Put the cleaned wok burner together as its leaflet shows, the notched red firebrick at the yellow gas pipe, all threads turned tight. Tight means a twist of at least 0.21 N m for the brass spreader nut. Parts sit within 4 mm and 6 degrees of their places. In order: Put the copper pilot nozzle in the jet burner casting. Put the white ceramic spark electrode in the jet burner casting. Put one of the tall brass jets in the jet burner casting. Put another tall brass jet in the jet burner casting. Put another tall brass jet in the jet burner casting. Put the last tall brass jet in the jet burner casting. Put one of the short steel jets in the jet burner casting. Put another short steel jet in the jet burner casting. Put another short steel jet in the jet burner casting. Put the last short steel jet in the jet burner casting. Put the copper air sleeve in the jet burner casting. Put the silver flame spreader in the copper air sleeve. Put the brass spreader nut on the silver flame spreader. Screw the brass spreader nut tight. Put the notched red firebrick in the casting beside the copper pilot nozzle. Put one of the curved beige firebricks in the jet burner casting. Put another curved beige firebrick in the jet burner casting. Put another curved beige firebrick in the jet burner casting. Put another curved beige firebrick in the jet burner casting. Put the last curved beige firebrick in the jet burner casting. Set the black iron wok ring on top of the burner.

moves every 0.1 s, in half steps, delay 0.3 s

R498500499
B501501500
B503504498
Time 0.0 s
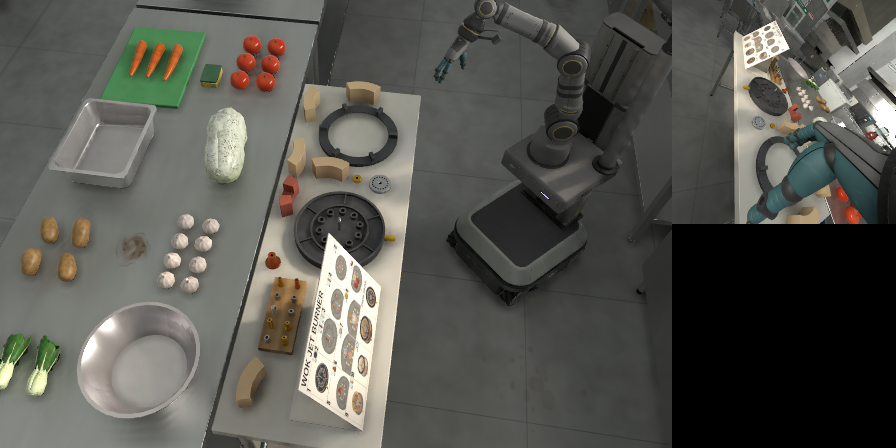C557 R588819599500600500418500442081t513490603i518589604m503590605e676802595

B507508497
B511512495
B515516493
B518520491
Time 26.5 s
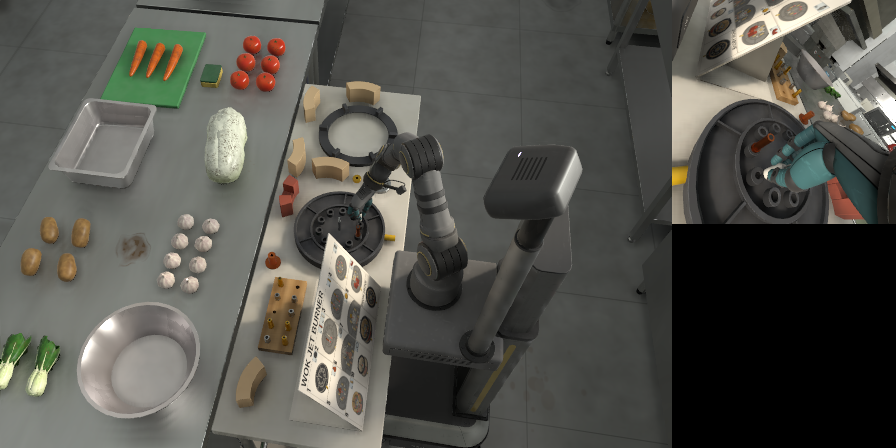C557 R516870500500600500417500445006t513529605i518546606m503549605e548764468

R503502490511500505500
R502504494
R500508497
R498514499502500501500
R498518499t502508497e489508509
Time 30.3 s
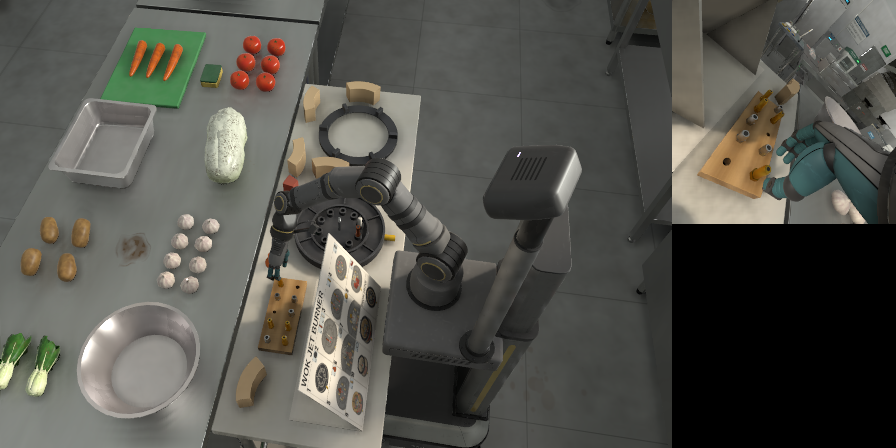C557 R458868450501600500459500409031t512518605i518562605m503562606e523771455

hold
hold
hold
hold
R500500503
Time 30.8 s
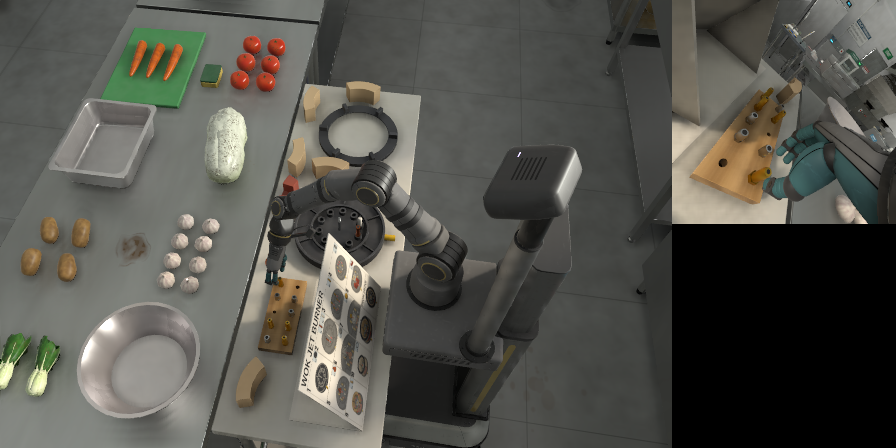C557 R457870449500600500460500409031t512518605i518562605m503562606e521773456

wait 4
R500524500t500506500i499495500m501494500
R502544501
R502552501t500506500m500494500
R500542500t500505500i500495500m500494499
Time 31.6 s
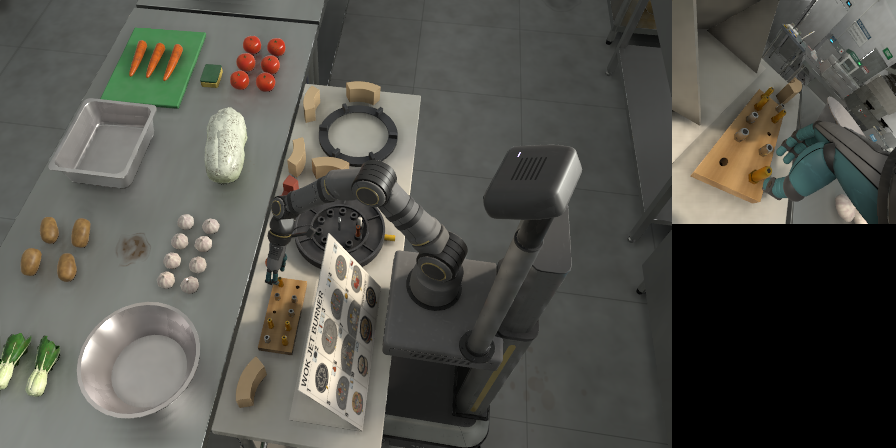C557 R457871449500600500460500409031t512518605i518561605m503562606e521773456

R500524500t500504500m500494500
R500512500t500505500i500495500m500494500
Rt500505500i500495500m500495500
Rt500505500i500495500m500494500
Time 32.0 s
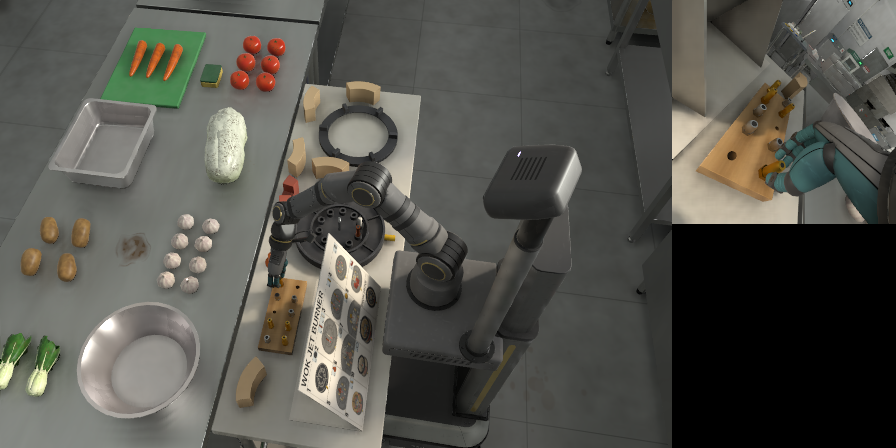C557 R457878449500600500460500409017t513525605i517555605m503553605e519777458

Rt500501500m500494500
Rt500503499i500498499m500499499
Rt501508497i500496498m500499498
Ri500497499m500500499
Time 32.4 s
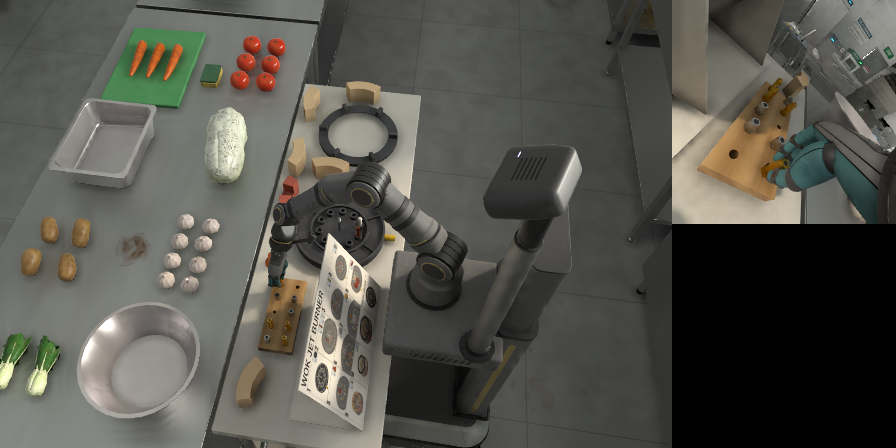C557 R457879449500600500460500409008t513528605i518551606m503547606e518777458

R502496501t500507498m500499499
R500490500
R500478500t500505499i500495499
R500462503
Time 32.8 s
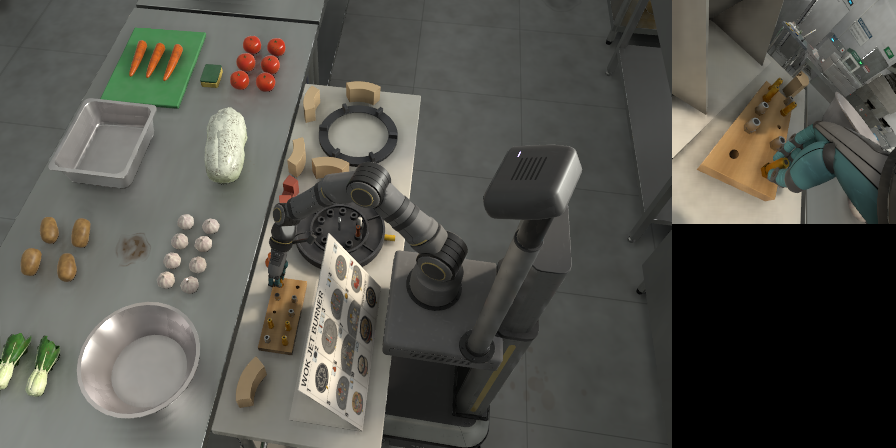C557 R457879449500600500460500409007t513530604i518551605m503547605e518778458

R510434514i499495498
R521412532t501506498
R544412566500502500500
R567430599t501507498e553460505
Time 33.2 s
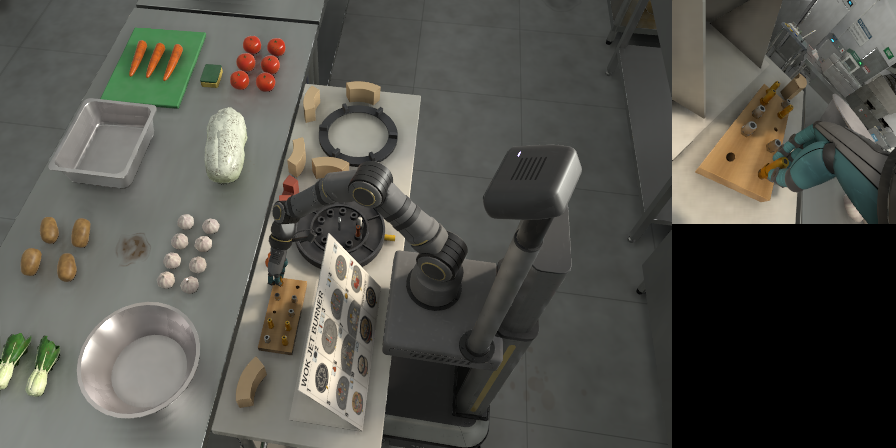C557 R457874450500600500460500409007t512529605i518551606m503547605e520775457

R588450621500502500500i500494498m500498499
R601464631500502500500
R611472630
R617476629t501507498
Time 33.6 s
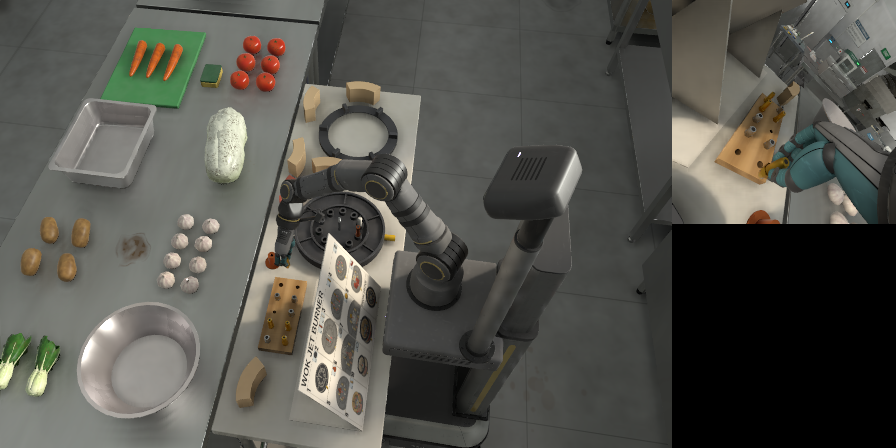C557 R464862460500600500459500409007t513530604i517551605m503547605e527769457

R622480626500502497500
R624482622500504497500
R624486620
R622496616
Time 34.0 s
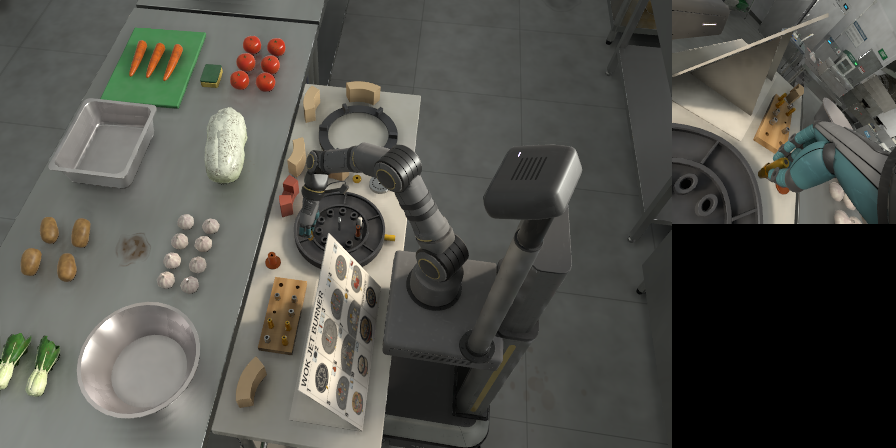C557 R482858481499600500458500409007t513530605i518551605m503547605e535766461

R606520602500502500500
R590548584
R563568560
R538574537
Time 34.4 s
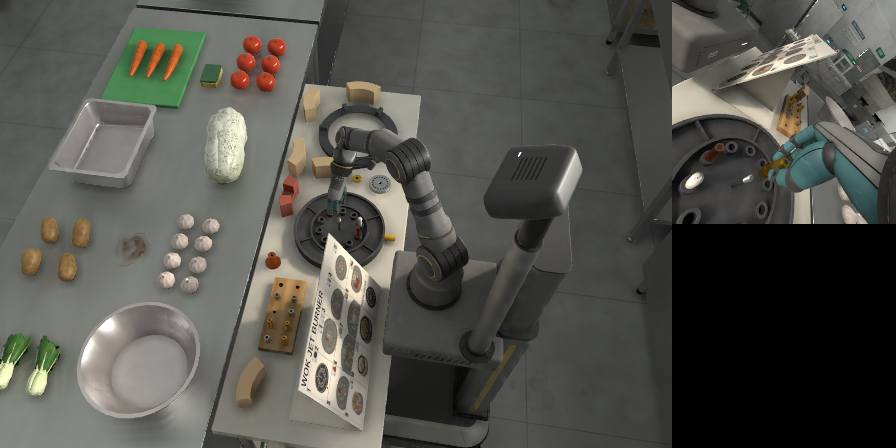C557 R501856499500600500456500410007t513530605i518551605m503547605e541766466

R519560518
R507542507
R502522501
R500510500
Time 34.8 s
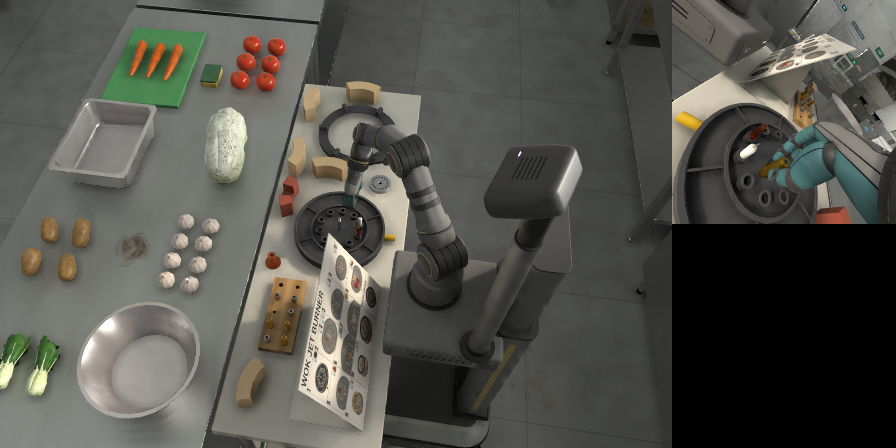C557 R511867509500600499456499410007t513530605i518551605m503547605e542773476

hold
hold
hold
R498504499
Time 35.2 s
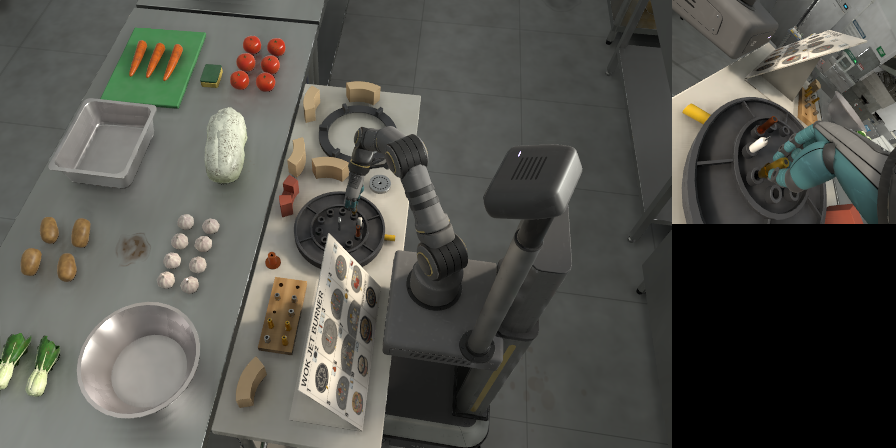C557 R512870509500600500456500410007t513530605i518551605m503547605e541774477

R498508496
R498514496
R498516499
R500518500
R499520502
R499518502
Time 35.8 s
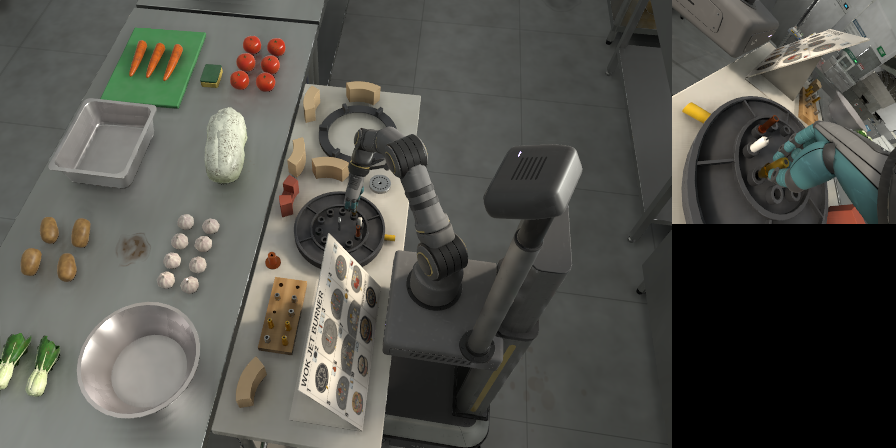C557 R512872509500600500456500410007t513530605i518551605m503547605e541775478

R499518502
hold
hold
hold
